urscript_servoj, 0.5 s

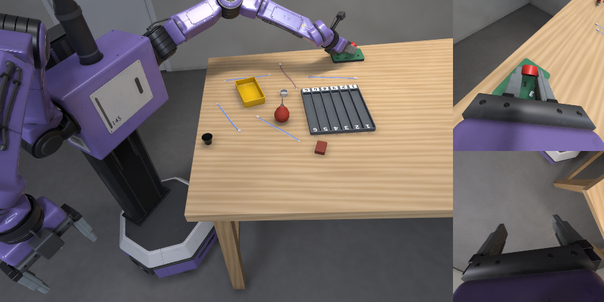R joints 159 -14 -45 95 54 -95 -17, 438 -423 234, 0 0 -100, 0 100 0, 94. L joints 123 62 24 63 -110 -48 -81, 594 744 41, 42 71 -56, 86 -51 0, 29. Torso joints 654. Base. Camera 842 -420 719, -43 52 -74, 84 53 -12
servoj([2.7669, -0.2515, -0.7772, 1.6661, 0.9440, -1.6593, -0.2923]) # right
rq_move(0) # right
servoj([2.1453, 1.0800, 0.4216, 1.1072, -1.9188, -0.8295, -1.4139]) # left
rq_move(176) # left
set_torso([0.654])
set_base([0.000, 0.000, 0.0000])

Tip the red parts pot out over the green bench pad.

servoj([2.1031, 1.0940, 0.3819, 1.2160, -2.3842, -0.9132, -0.9252]) # left
rq_move(189) # left
set_base([0.000, 0.000, -0.0004])
